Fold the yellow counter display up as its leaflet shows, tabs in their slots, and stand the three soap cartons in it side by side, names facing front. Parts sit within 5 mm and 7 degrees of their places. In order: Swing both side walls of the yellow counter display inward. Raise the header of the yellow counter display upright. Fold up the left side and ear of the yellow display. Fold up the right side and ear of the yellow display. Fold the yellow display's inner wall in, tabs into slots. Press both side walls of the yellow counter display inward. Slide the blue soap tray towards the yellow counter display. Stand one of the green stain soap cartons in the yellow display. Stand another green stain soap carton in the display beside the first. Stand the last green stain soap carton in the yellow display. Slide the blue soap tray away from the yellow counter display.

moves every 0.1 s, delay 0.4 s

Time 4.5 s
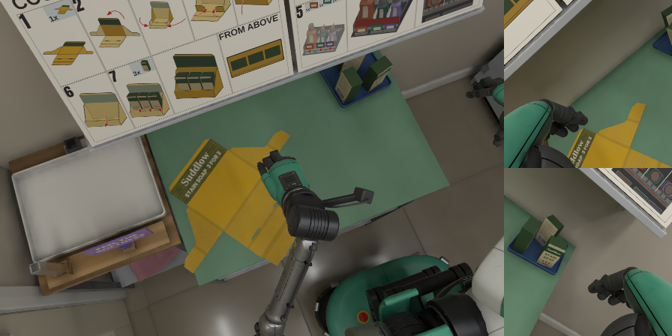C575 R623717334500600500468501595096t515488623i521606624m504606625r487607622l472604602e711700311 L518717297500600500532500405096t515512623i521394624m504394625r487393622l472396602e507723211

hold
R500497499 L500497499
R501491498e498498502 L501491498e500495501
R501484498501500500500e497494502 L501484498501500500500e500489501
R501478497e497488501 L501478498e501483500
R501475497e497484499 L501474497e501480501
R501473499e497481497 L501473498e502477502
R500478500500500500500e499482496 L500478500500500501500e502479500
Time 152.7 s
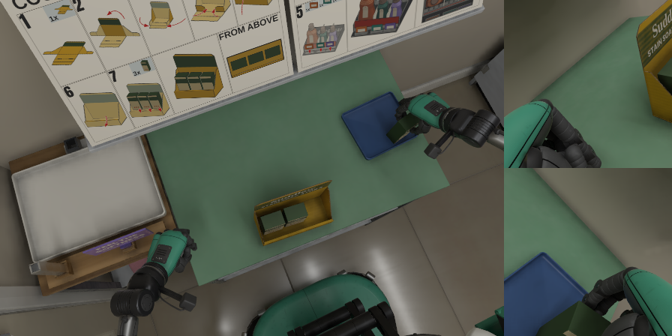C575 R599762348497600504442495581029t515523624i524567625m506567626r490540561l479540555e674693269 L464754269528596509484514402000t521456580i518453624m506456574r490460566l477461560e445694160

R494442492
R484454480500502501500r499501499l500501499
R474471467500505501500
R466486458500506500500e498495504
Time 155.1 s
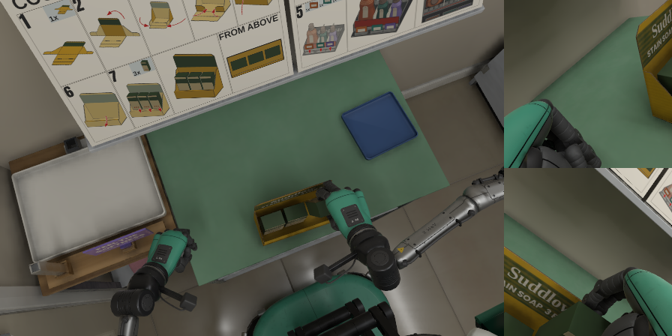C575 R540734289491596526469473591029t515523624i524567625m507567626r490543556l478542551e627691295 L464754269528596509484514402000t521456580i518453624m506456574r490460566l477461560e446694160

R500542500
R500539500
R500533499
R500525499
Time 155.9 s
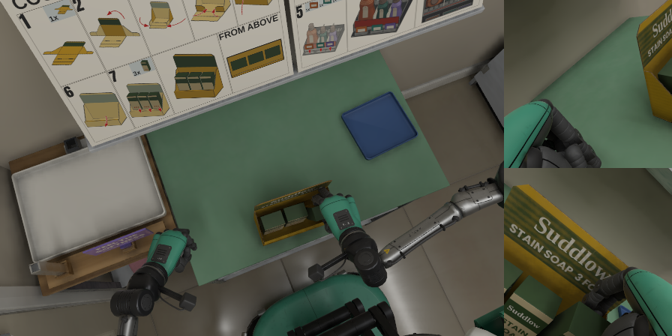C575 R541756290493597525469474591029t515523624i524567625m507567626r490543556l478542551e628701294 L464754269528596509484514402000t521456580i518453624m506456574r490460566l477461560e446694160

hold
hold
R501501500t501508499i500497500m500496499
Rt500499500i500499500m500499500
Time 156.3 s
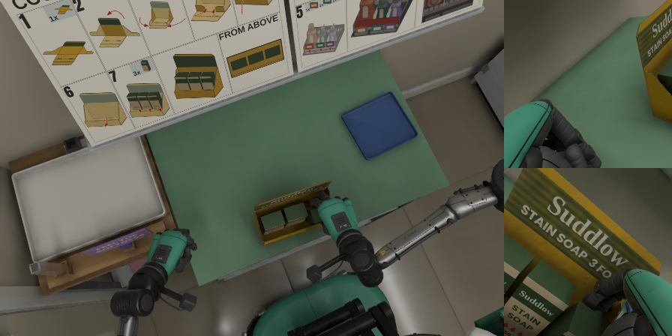C575 R541762290492597525469474591029t515523624i524567625m507567626r490543556l478542551e627703294 L464754269528596509484514402000t521456580i518453624m506456574r490460566l477461560e446694160

Ri500501500m500501500
Rt500498500i500501500m500502500
Rt500499500i500503500m500503500
Rt500498500i500503500m500503500
Rt500495500i500507500m500507500r500500503l500499503
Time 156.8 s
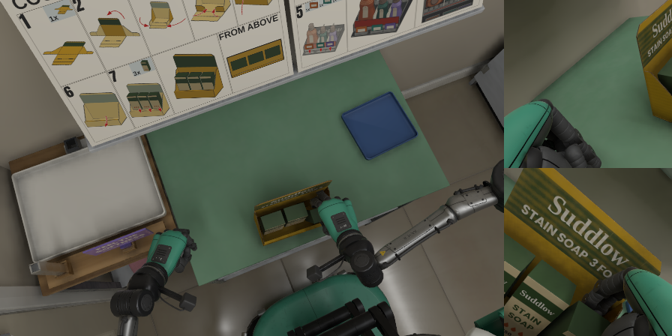C575 R541762290492597525469474591030t515522625i524567626m507567626r490543556l478542551e627703294 L464754269528596509484514402000t521456580i518453624m506456574r490460566l477461560e445694160

Rt500497500r500499504
Rt500499500r500498507l501498506
Rl501499503
Rr500500504
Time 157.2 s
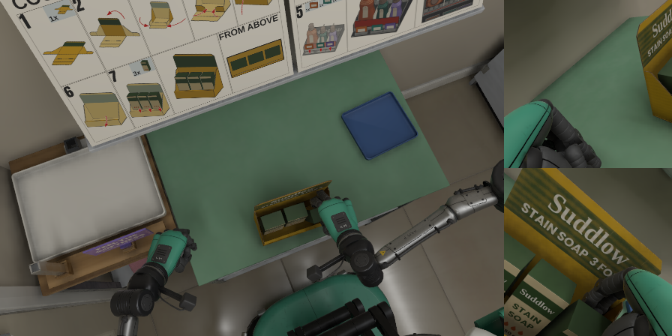C575 R541762290492597525469474591035t515520625i524570626m507570626r490543556l478542551e627703294 L464754269528596509484514402000t521456580i518453624m506456574r490460566l477461560e445694160

Rr500500502l500500502
Rm499500499r500500502
Rr500500502
Rr500500502l500500502
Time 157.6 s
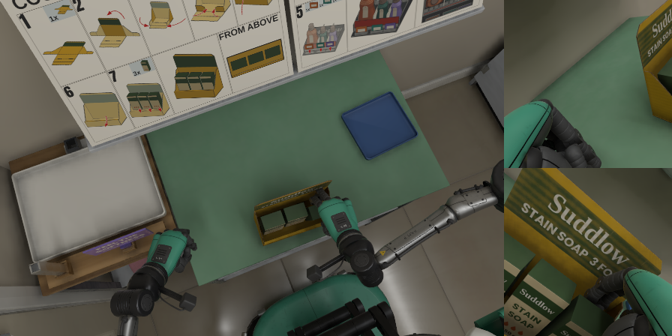C575 R541762290492597525469474591044t515517625i524576626m507576626r490541561l478540555e627703294 L464754269528596509484514402000t521456580i518453624m506456574r490460566l477461560e446694160

R500491500
R500476500r500499501l501500501
R507468506
R521472515499499500500m501500500e532480496
R535484525499498499500e552480489
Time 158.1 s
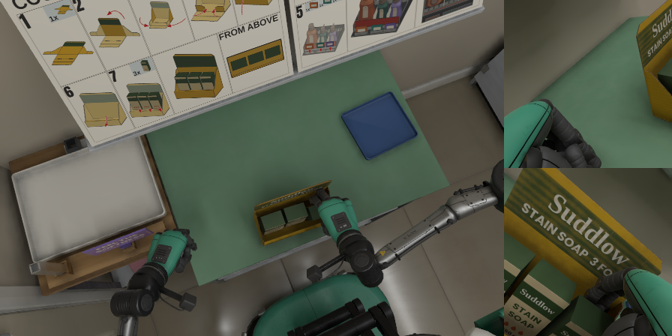C575 R541762290492597525469474591043t515518625i524576626m506576625r490541566l478539559e627703294 L464754269528596509484514402000t521456580i518453624m506456574r490460566l477461560e445694160

R545499531499497499500e564486479
R550509534499497500500e568489470
R552511535499497500500
R551510535499498500500
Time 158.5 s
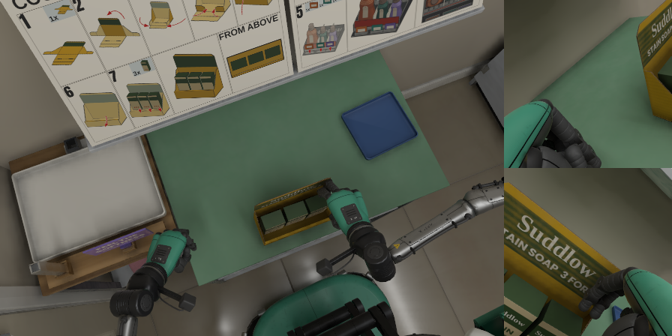C575 R546751293492597524468475591043t515518625i524576626m506576625r490540566l479540559e633698294 L464754269528596509484514402000t521456580i518453624m506456574r490460566l477461560e445694160

R551511535499498500500
R551512534499497500500
R551511534499497500500
R550512535499497500500
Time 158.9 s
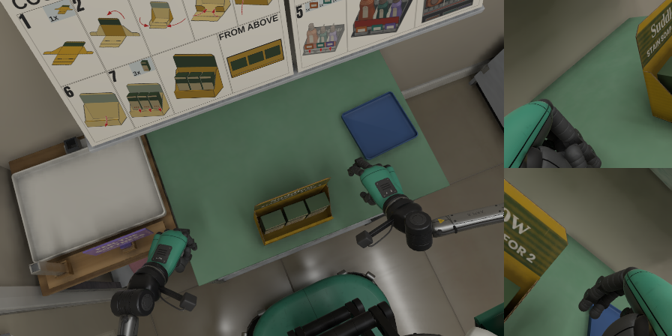C575 R566754308492597522464476590043t515518625i524576626m507576625r490540566l479540559e660693282 L464754269528596509484514402000t521456580i518453624m506456574r490460566l477461560e445694160

R549513536499497500500
R537523534
R517537531500498500500
R502538522
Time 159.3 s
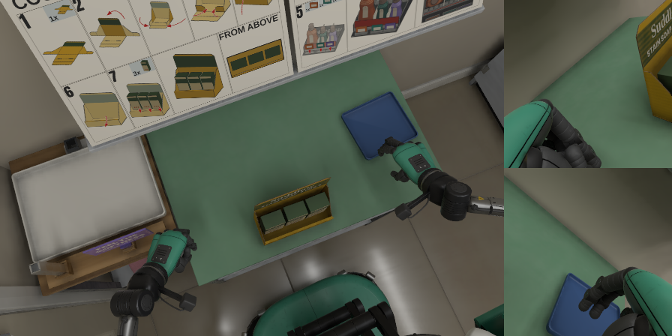C575 R587759322491598520460478589043t515518625i524576626m507576625r490540566l479540559e677691265 L464754269528596509484514402000t521456580i518453624m506456574r490460566l477461560e445694160

R498522511
R498506502500500500500
R499499499
hold
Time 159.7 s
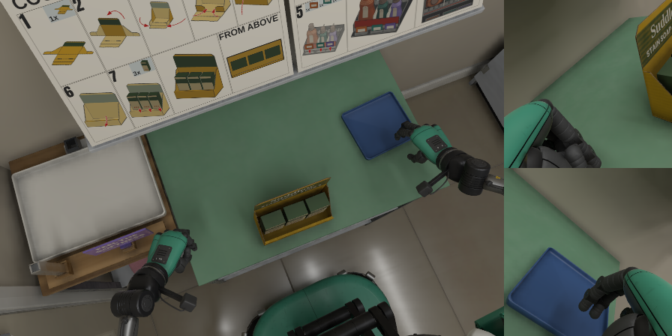C575 R599771335491598519457479588043t515518625i524576626m507576625r490540566l479540559e679691261 L464754269528596509484514402000t521456580i518453624m506456574r490460566l477461560e445694160

hold
R496503502t500505500i500494500m499495500
R494507503
R495510502t500505500i500494500
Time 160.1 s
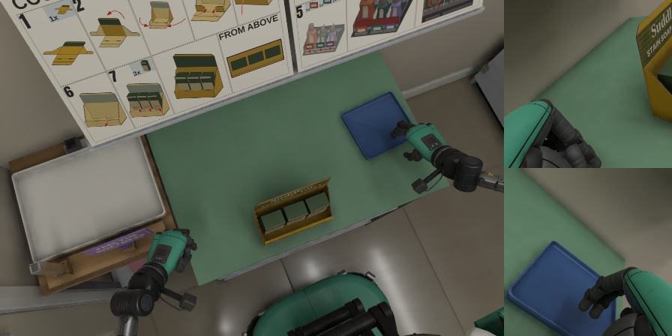C575 R598774336491598519457479588043t515518625i524576626m507576625r490540566l479540559e677692265 L464754269528596509484514402000t521456580i518453624m506456574r490460566l477461560e445694160

R499511501t500505500i500493500m500495500
R500509500t500504500i500494500
R500507500t500505500i500493500m500496500e496499505
R500505500t500505500i500493500m500495500
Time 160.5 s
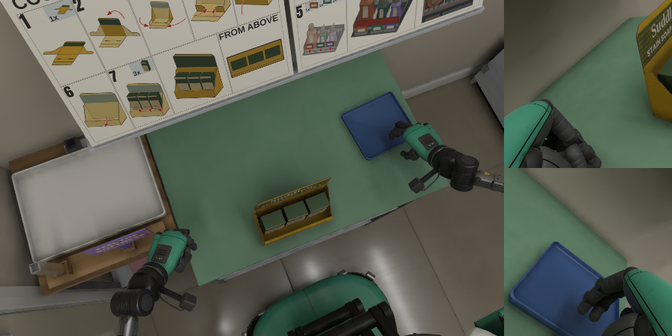C575 R597776337491598519457479588035t515522625i524571626m506572625r490540566l479540559e676693266 L464754269528596509484514402000t521456580i518453624m506456574r490460566l477461560e445694160

R500503501t500505500i500493500
R501504499t500505499i500493499m500495500
Rt500505500i500493499m500495500
Rt500504500i500494500m500495500
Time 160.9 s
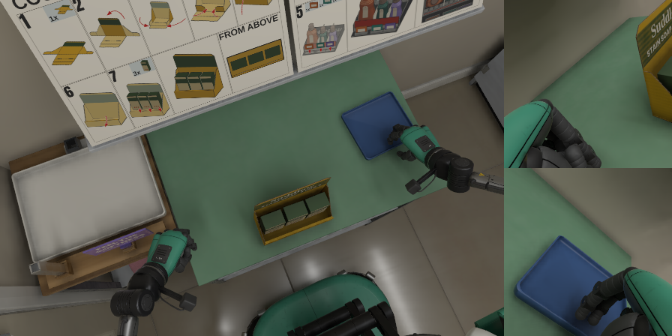C575 R597779337491598519457479588024t515527625i524563626m506567625r490540566l479540559e675694268 L464754269528596509484514402000t521456580i518453624m506456574r490460566l477461560e445694160

Rt499503500i499500500m500495500
Rt499504500m500495500
Rt500505500m500495500
Ri500501500m500495500
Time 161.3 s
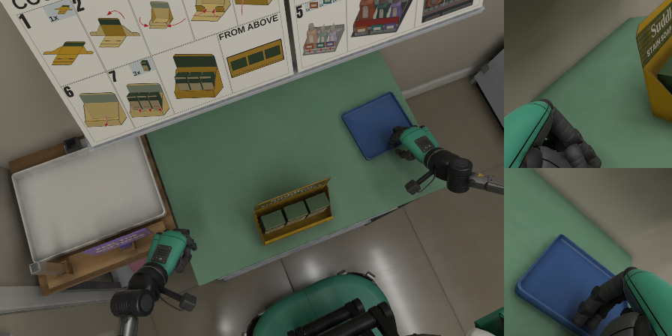C575 R597780337491598519457479588010t516533624i524555625m506561625r490540566l479540559e674694269 L464754269528596509484514402000t521456580i518453624m506456574r490460566l477461560e445694160

Rt500505500m500495500
R499500501t500505498i500498499m500498499r500500499
R498500504t501512495i499494498m500495497r500500497l500500498
R497500508t502520491i498490496m499492494
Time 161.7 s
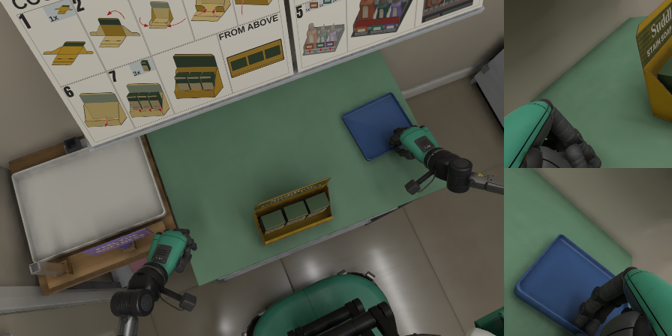C575 R597780337491598519457479588003t515537624i523556625m506555625r490540566l479540559e674694269 L464754269528596509484514402000t521456580i518453624m506456574r490460566l477461560e445694160

R494499515m499491495r500500497l501500497
R492499522m499491495r500500497
R489499528i498491497r500500497l501501498
R487499533r500500497l500500498
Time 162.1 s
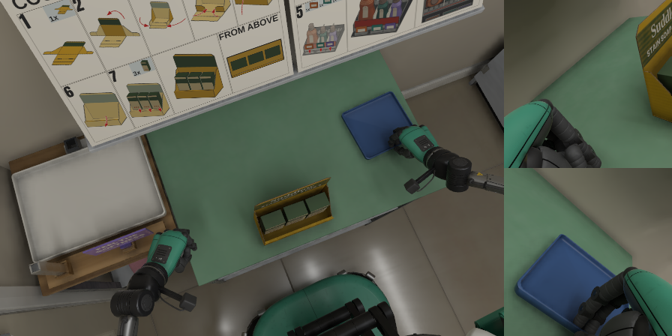C575 R596781338491598519457479588000t515540624i523554625m506553625r490540565l479540558e674694269 L464754269528596509484514402000t521456580i518453624m506456574r490460566l477461560e445694160

R486498537r500500497l500500498
R485498538
R486498537i499491496r500501497l500501498e471499522
R487499535
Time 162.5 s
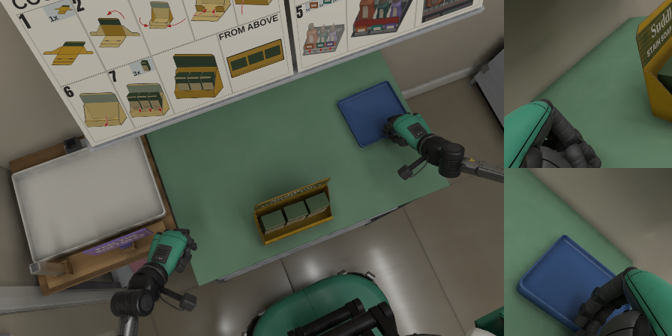C575 R593781348491598518457479588000t515541623i523554625m506553625r490540561l479540555e669695274 L464754269528596509484514402000t521456580i518453624m506456574r490460566l477461560e445694160

R488498531
R490499525r500501499l500501498
R493499518
R496498512
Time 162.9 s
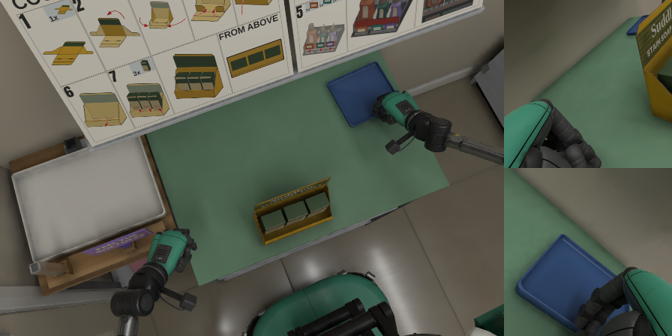C575 R587781363491598518457480588000t515540623i523553625m506553625r490540558l479540553e658695283 L464754269528596509484514402000t521456580i518453624m506456574r490460566l477461560e446694160

Rr499501499
hold
hold
hold
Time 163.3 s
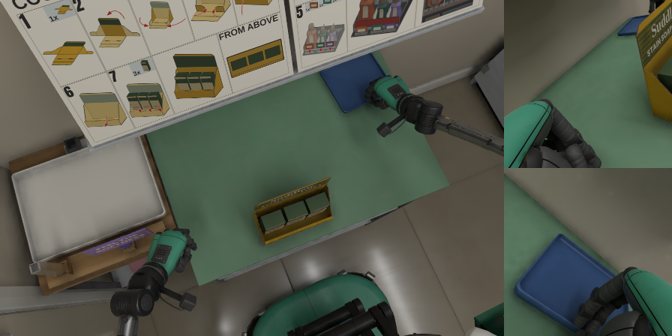C575 R583781373491598518457479588000t515540623i524553625m506553625r490541557l478542551e648695289 L464754269528596509484514402000t521456580i518453624m506456574r490460566l477461560e446694160

R500500500
hold
R500500499
R501500499
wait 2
Rt502513495i498493497m500493496r500501500
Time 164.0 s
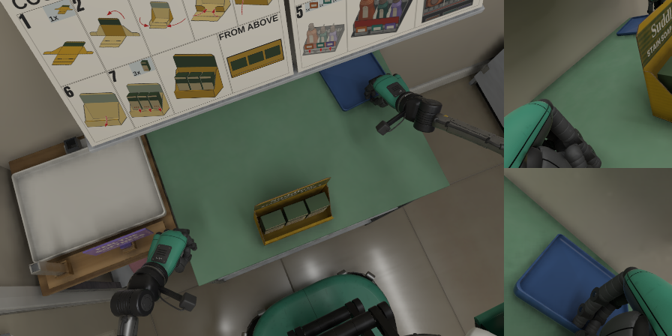C575 R583781374491598519457479588000t515540623i524553625m506553625r490542556l478542551e647695289 L464754269528596509484514402000t521456580i518453624m506456574r490460566l477461560e446694160

Rt501505499i499498499m500498499
Rt500499500i500501500m500501500r500499500
Rt500499500i500501500r500499500
Rt500499500i500502500m500502500
Rt500498500i500502500m500502500
Rt500494500i500506500m500507500r500500501l500499501
Rt500488500i500512500m500512500r500499502
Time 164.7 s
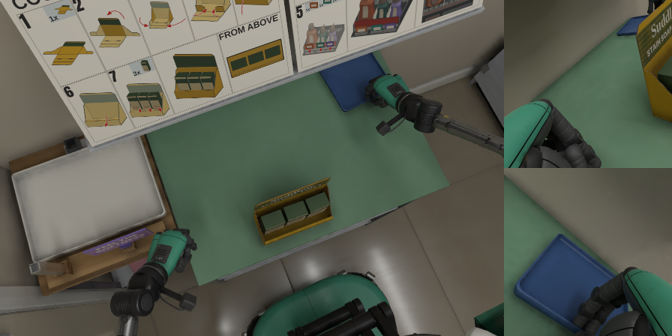C575 R583781374491598519457479588001t515539624i524554625m506555625r490542556l478542551e647695289 L464754269528596509484514402000t521456580i518453624m506456574r490460566l477461560e445694160

Rt500483500i500516500m500516500r500499506l500499504
Ri500514500m500513500r500499504l500499503
Rt500489500r500500503l501499506
Rt500491500r500500502
Rt500492501i500501501r500500502l501499504
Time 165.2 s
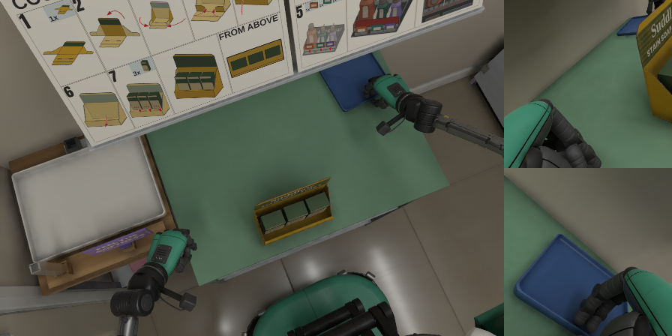C575 R583781374491598519457479588013t515533624i524560625m506561625r490541557l478541551e647695289 L464754269528596509484514402000t521456580i518453624m506456574r490460566l477461560e446694160

Rt500493501r500500502l500500502
Rt500494501r500500502
R500500500r500500502l500500501
R501496498r500500502
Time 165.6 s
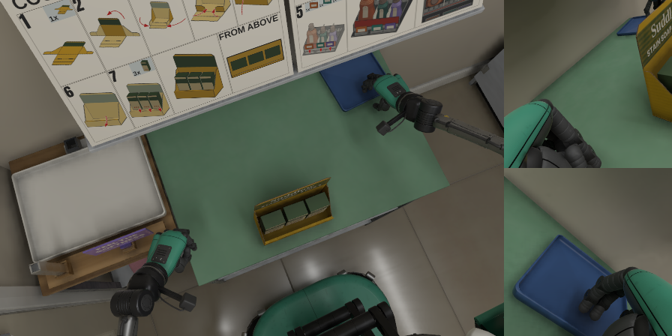C575 R583780374491598519457479588038t515521623i524574625m506574625r490540562l479539557e647695289 L464754269528596509484514402000t521456580i518453624m506456574r490460566l477461560e446694160

R503482493500499500500t500496501
R507467486499499500500t500501500e521477491
R512462476497500499500t500504500
R515467469496500498500t500505500
R516471466495500497500e533491477
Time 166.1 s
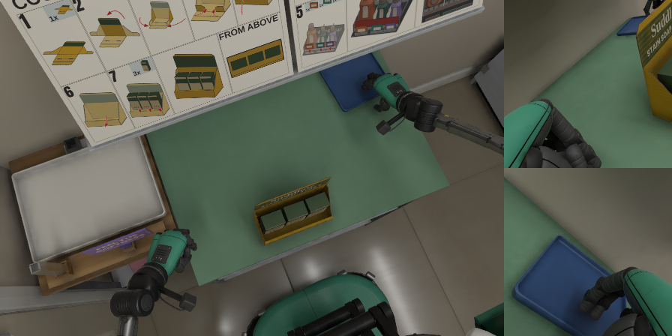C575 R583780373491598519457479588044t515515624i524575626m506574625r490540565l478539559e648694289 L464754269528596509484514402000t521456580i518453624m506456574r490460566l477461560e445694160

R517472466495500497500t500502500
R517472466494500498500
R516474467494499498500
R510483478
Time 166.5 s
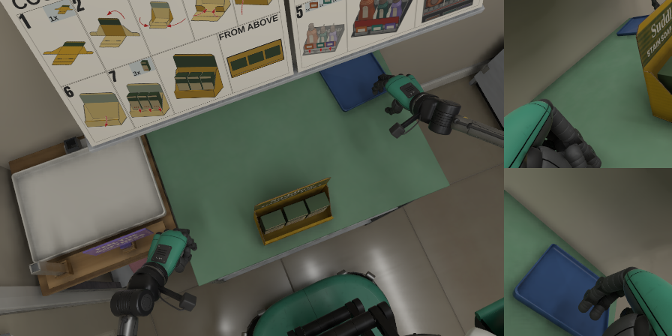C575 R587766365492598516456482588042t515517625i524574626m506574625r490540566l479539560e658686284 L464754269528596509484514402000t521456580i518453624m506456574r490460566l477461560e445694160

hold
R500499499
hold
hold
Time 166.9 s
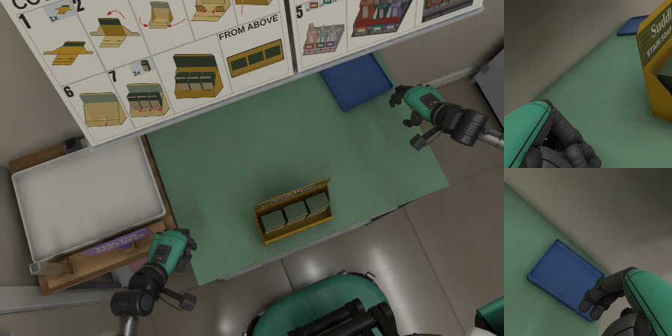C575 R594755351495599510456489589040t515519625i524574626m506574625r490540566l479539560e671685273 L464754269528596509484514402000t521456580i518453624m506456574r490460566l477461560e445694160

hold
hold
hold
hold
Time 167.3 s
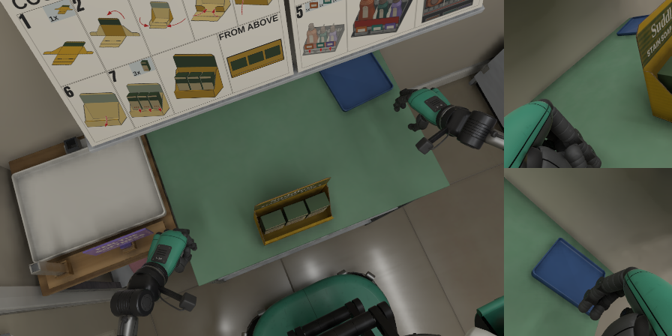C575 R595753349496600508455491589040t515519625i524574626m506574625r490540566l479539560e672685271 L464754269528596509484514402000t521456580i518453624m506456574r490460566l477461560e445694160

hold
hold
hold
hold
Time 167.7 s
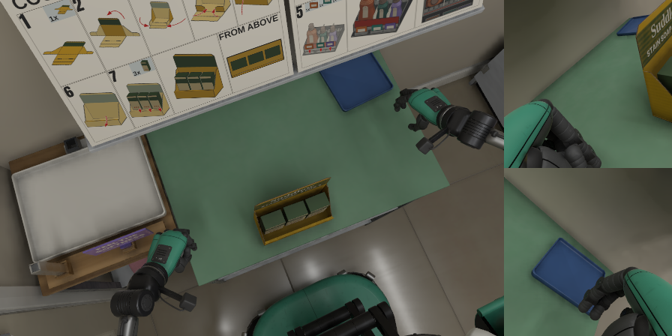C575 R595753349496600508455491589040t515519625i524574626m506574625r490540566l479539560e672685271 L464754269528596509484514402000t521456580i518453624m506456574r490460566l477461560e445694160

hold
hold
hold
hold
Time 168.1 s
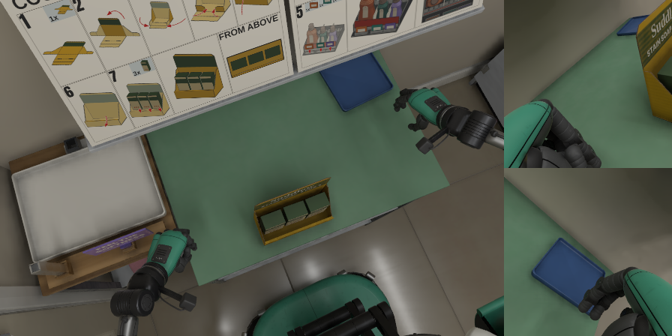C575 R595753349496600508455491589040t515519625i524574626m506574625r490540566l479539560e672685271 L464754269528596509484514402000t521456580i518453624m506456574r490460566l477461560e445694160

hold
hold
hold
hold
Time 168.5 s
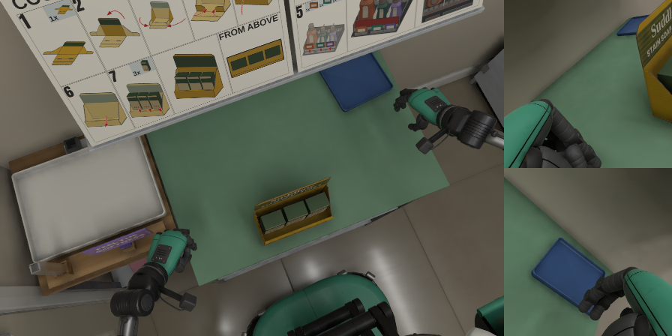C575 R595753349496600508455491589040t515519625i524574626m506574625r490540566l479539560e672685271 L464754269528596509484514402000t521456580i518453624m506456574r490460566l477461560e445694160

done
